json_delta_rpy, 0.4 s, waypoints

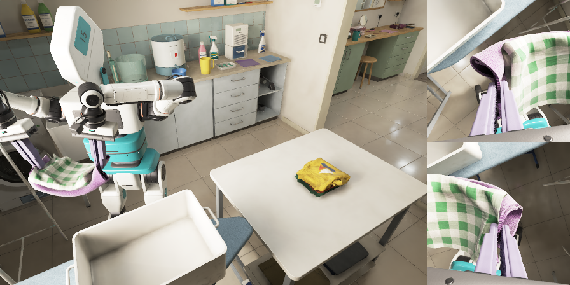R 420 -108 408, 0 17 -98, -1 -98 -17, 6. L 418 108 407, 0 -18 -98, 0 -98 18, 7. Base. Camera 1079 524 952, -82 -2 -57, -1 100 -3

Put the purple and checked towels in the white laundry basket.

{"right": {"position": {"x": 0.8, "y": 0.5, "z": -0.2}, "rotation": {"roll": -0.1, "pitch": 0.0, "yaw": 0.1}}, "left": {"position": {"x": 0.6, "y": 0.8, "z": -0.1}, "rotation": {"roll": 0.0, "pitch": 0.1, "yaw": 0.2}, "grip": 0.04}, "base": {"forward": 7.4, "left": -0.1, "turn_left": 1.7}}
